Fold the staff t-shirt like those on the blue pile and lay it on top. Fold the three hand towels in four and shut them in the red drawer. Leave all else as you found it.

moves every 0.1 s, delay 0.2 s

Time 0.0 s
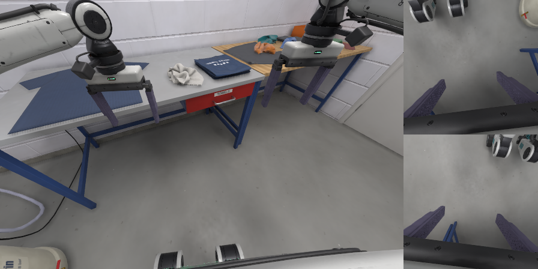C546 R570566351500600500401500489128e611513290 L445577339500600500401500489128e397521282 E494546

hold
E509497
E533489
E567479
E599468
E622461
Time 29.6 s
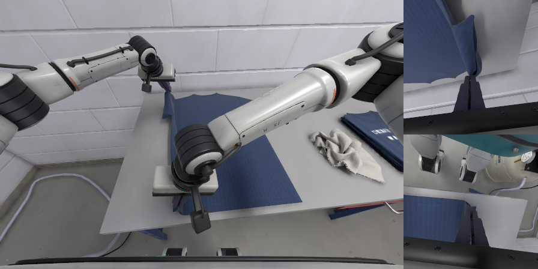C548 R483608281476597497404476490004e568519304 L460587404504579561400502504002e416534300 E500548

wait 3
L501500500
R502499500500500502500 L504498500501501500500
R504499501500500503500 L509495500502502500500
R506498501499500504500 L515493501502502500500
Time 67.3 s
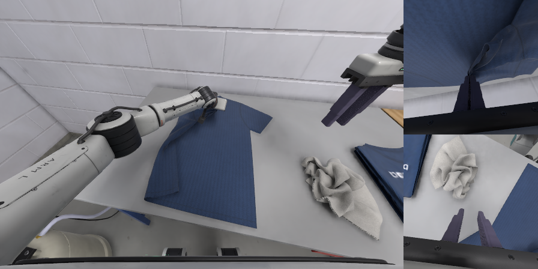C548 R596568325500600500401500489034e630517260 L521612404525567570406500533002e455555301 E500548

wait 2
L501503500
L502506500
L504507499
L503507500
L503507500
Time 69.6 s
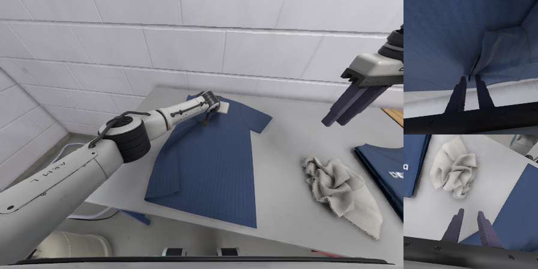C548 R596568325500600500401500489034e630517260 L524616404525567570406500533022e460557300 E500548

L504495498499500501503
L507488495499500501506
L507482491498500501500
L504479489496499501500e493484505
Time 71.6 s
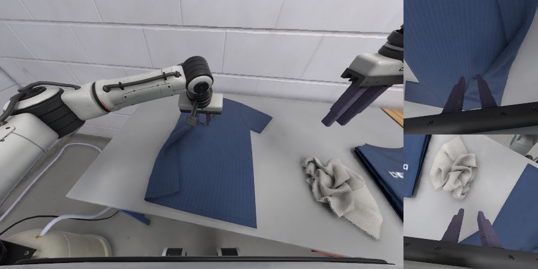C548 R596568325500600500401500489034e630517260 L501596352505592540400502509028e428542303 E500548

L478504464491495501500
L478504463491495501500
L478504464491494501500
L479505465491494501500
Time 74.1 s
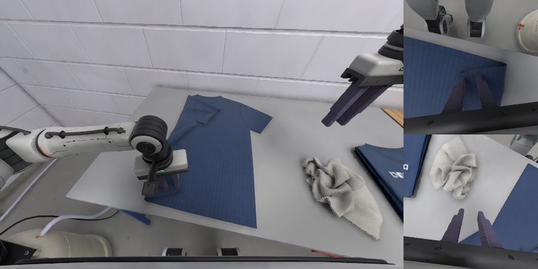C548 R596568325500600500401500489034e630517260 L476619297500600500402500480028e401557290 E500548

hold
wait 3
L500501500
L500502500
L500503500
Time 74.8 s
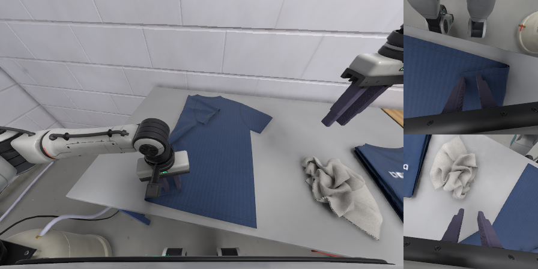C548 R596568325500600500401500489034e630517260 L476620297500600500402500479028e401557290 E500548

hold
L500502500
L500502500
L500503500
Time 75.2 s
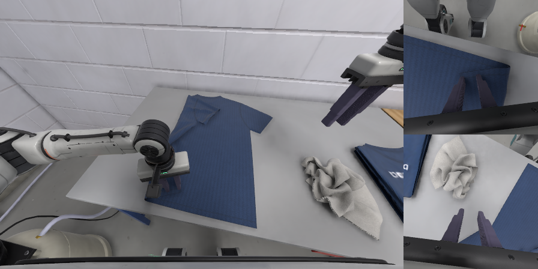C548 R596568325500600500401500489034e630517260 L476621297500600500402500479028e401558290 E500548

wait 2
L499502500500500500490
L498502499500500500490
L497502499500500500490
L495502499
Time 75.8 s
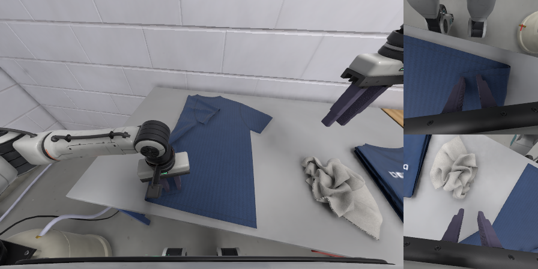C548 R596568325500600500401500489034e630517260 L476621297500600500402500479028e401558290 E500548

L495502499
L495502499500500500491
L495502499500500500491
L496502499500500500495
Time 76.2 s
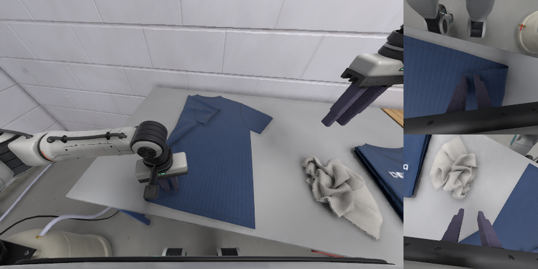C548 R596568325500600500401500489034e630517260 L475621297500600500402500479019e400558289 E500548

L497502499500500500495
hold
hold
hold
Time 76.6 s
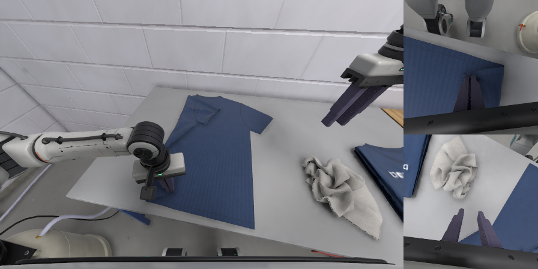C548 R596568325500600500401500489034e630517260 L473621296501600500402501479002e398558288 E500548

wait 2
L498498498499502501500
L498494496499505501500
L499492495500506501500
L499491495500506500500
L499490496500506500500
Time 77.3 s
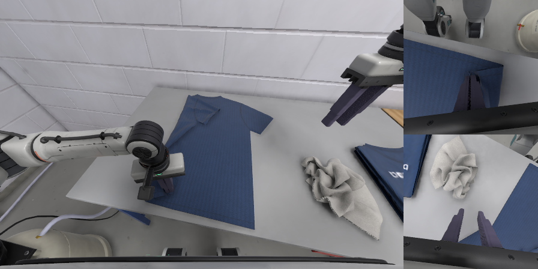C548 R596568325500600500401500489034e630517260 L473620295500600500402500482002e398557288 E500548

L499491496500505500500
L500495498500503500500
hold
L500500500
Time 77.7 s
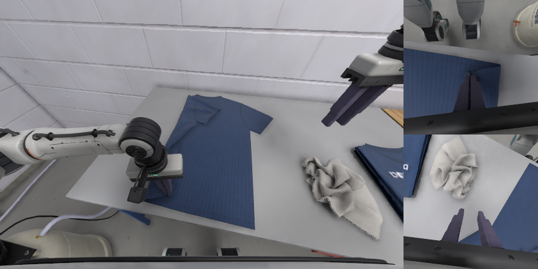C548 R596567325500600500401500489034e630517260 L473615293500600500400500491002e398555289 E500548

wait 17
L499499500
L495497498500502500500
L491495496500504500500
L489494494500506500500
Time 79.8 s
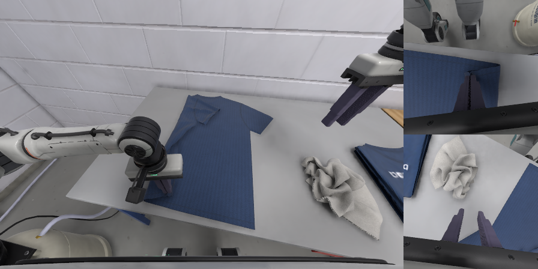C548 R596568325500600500401500489034e630517260 L472615293500600500400500492002e397555288 E500548

L488494492500507500500
L488496490500508500500
L490499488499509501500
L497505486499510501500
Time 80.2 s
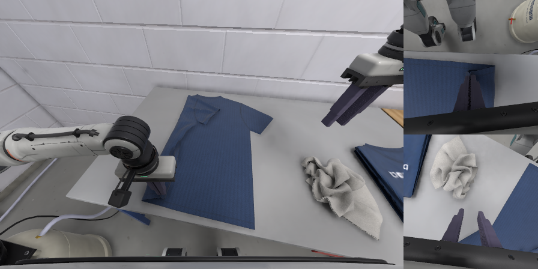C548 R596568325500600500401500489034e630517260 L468613291500600500400500500002e393553286 E500548

L503510485500510500500
L505513490500506500500
L504513495
L504510499
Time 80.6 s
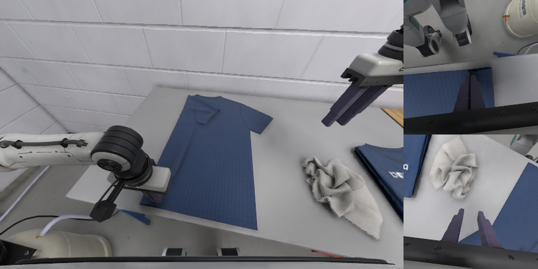C548 R596568325500600500401500489034e630517260 L466615285499600500401499514002e392554284 E500548

L503508500
L501505500
hold
hold
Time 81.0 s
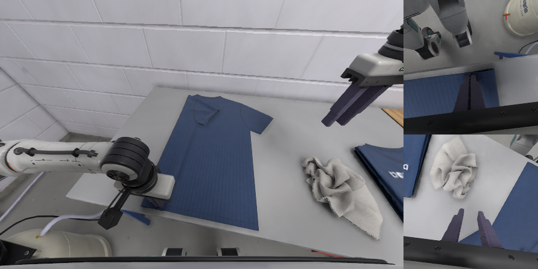C548 R596568325500600500401500489034e630517260 L468619284499600500401499516002e394557284 E500548

hold
L502500500500500500507
L504500499500500500515
L504500499
L504501499500500500513
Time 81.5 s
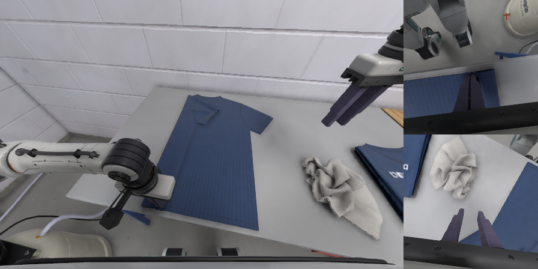C548 R596567325500600500401500489034e630517260 L469620284499600500401499516003e394557285 E500548

L504501500
L504500500
hold
L501500500
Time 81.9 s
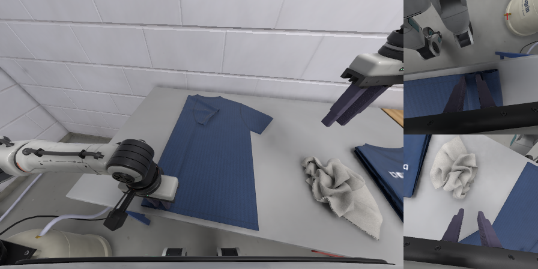C548 R596568325500600500401500489034e630517260 L470620283499600500401499516025e396558286 E500548

hold
hold
R500503506502502500500 L501495500
R499506514504504500496 L502489500
R499510521505505500500 L504484500
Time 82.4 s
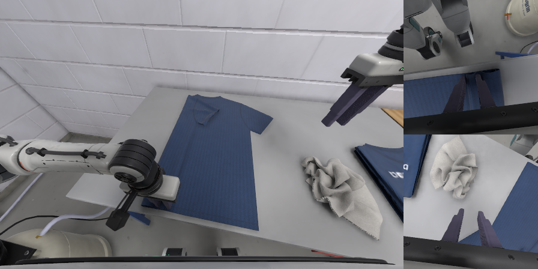C548 R596568325500600500401500489034e630517260 L471620283499600500401499516025e396558286 E500548

R498513526507507500493 L507482500500501500503
R498516532509508500500 L511482501
R498518536510507500500 L515484501499500500500
R497519537511505500500 L522488503497499500500e524493515
